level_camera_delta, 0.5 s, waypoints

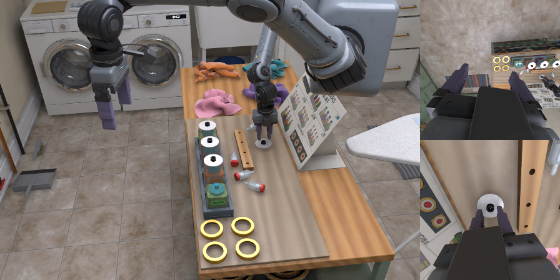R 196 1061 1462, 0 100 0, -99 0 -10, 32. L -222 515 818, 0 100 0, 16 0 99, 94. Base. Camera 1121, -2 59 81, 100 3 0

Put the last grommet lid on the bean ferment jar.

R499525499 L500500500 B500500500
